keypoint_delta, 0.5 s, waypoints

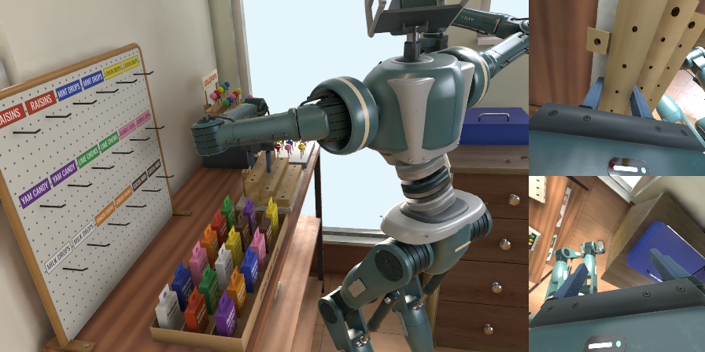R 553 386 1523, 0 100 0, 84 0 54, 110. L -63 602 1291, 0 100 0, 97 0 -23, 44. Base. Camera 686, -4 44 90, 100 9 0

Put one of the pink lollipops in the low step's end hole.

L500493500514500497485500504
